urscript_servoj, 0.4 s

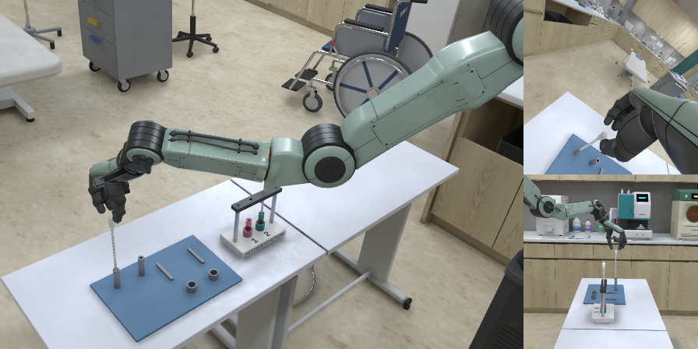R joints -44 41 55 -28 -71 51, 659 460 986, 0 1 -100, 100 -6 0, 27, tips 19 33 149, 31 79 150, 8 80 149, -14 48 79. Torso joints 786. Camera -179 942 1742, 54 -63 -56, -71 -69 9
servoj([-0.7762, 0.7117, 0.9623, -0.4867, -1.2401, 0.8918])
rq_move(194)
set_thumb([0.019, 0.033, 0.149])
set_index([0.031, 0.079, 0.150])
set_middle([0.008, 0.080, 0.149])
set_ring([-0.014, 0.048, 0.079])
set_torso([0.786])

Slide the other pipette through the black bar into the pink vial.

servoj([-0.7760, 0.7114, 0.9015, -0.4980, -1.1854, 0.9231])
rq_move(227)
set_thumb([0.019, 0.041, 0.149])
set_index([0.031, 0.071, 0.150])
set_middle([0.008, 0.072, 0.150])
